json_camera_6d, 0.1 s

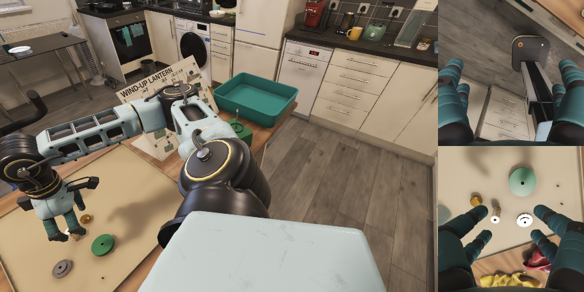R -361 186 507, -7 74 66, 45 62 -65, 55, tips 19 -36 131, 19 35 131, -19 35 131, -19 -35 131. L -302 391 -5, 0 72 69, 12 -69 72, 112, tips 19 66 131, 19 -66 131, -19 -66 131, -19 66 131. Base. Head -83 44. Camera 623, 0 -72 -69
{"right": {"position": [-0.361, 0.186, 0.507], "rotation": [0.893, -0.252, 0.373, 0.445, 0.618, -0.648], "gripper": 0.055, "thumb": [0.019, -0.036, 0.131], "index": [0.019, 0.035, 0.131], "middle": [-0.019, 0.035, 0.131], "ring": [-0.019, -0.035, 0.131]}, "left": {"position": [-0.302, 0.391, -0.005], "rotation": [-0.993, -0.085, 0.085, 0.120, -0.688, 0.716], "gripper": 0.112, "thumb": [0.019, 0.066, 0.131], "index": [0.019, -0.066, 0.131], "middle": [-0.019, -0.066, 0.131], "ring": [-0.019, 0.066, 0.131]}, "base": [0.000, 0.000, 0.000], "head": [-1.450, 0.767]}

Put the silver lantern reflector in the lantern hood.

{"right": {"position": [-0.410, 0.253, 0.489], "rotation": [0.791, -0.361, 0.494, 0.609, 0.550, -0.572], "gripper": 0.054, "thumb": [0.019, -0.036, 0.131], "index": [0.019, 0.036, 0.131], "middle": [-0.019, 0.035, 0.131], "ring": [-0.019, -0.035, 0.131]}, "left": {"position": [-0.302, 0.391, -0.005], "rotation": [-0.993, -0.085, 0.085, 0.120, -0.689, 0.715], "gripper": 0.112, "thumb": [0.019, 0.066, 0.131], "index": [0.019, -0.066, 0.131], "middle": [-0.019, -0.066, 0.131], "ring": [-0.019, 0.066, 0.131]}, "base": [0.000, 0.000, 0.000], "head": [-1.448, 0.766]}
